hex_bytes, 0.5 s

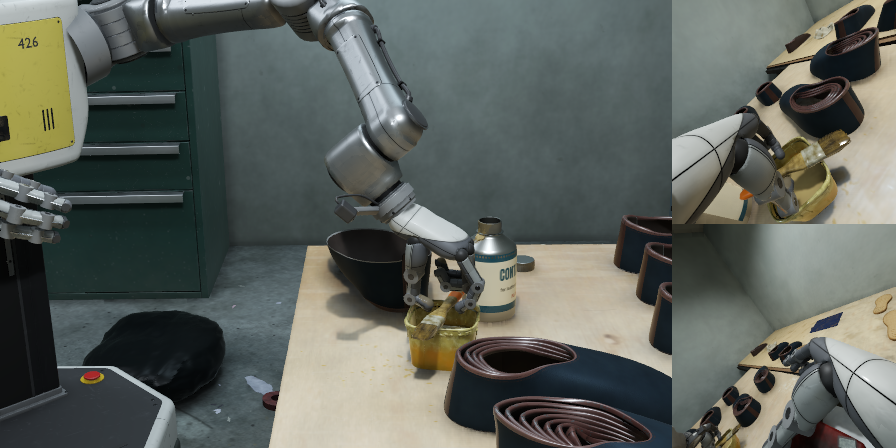R -335 346 1148, 88 35 31, 34 -3 -94, 104, tips 9 -10 133, 25 112 135, 7 113 135, -11 113 131. L 131 572 1324, 7 100 -2, -94 7 33, 16, tips 16 -27 122, 18 -73 124, 7 -47 79, -11 -43 71. Camera 644, -1 32 95, 100 3 0

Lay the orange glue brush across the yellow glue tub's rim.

8008008008008008000008008008008008008008008008008008008007948BB4DC8988487FDC3E7EE84D7FF7F37AB7FA800800800800800800
